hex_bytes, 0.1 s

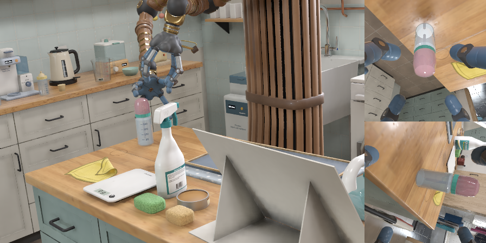R -167 524 2235, 10 42 -90, -67 -64 -37, 170, tips 0 -95 179, 94 0 179, 0 95 179, -94 0 179. L -127 382 2056, -35 93 -6, 76 25 -60, 100, tips 0 60 179, 59 0 179, 0 -60 179, -60 0 179. Camera 632, -2 26 96, 100 9 0

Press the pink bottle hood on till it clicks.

80080080080080080020B8008008008008008008008008008008008008028077FA8008008007C8800800800800800800800800800800800800
